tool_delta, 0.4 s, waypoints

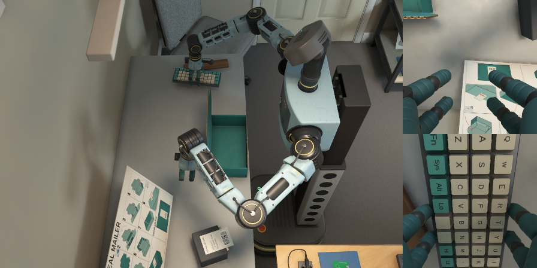R -96 1538 1367, -1 100 0, -18 0 -98, 81, tips 19 -48 131, 19 49 131, -19 49 131, -19 -49 132. L -119 1338 715, -14 99 1, -3 1 -100, 41, tips 18 29 131, 19 -29 131, -19 -29 131, -19 29 131. Base. Camera 2409, -4 83 55, 100 5 0

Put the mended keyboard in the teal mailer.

R617523469500500513485t500526498i500461495m500459494r500539495 L500500500500500500501t500499500i500500500m500500500r500500500 B500500500
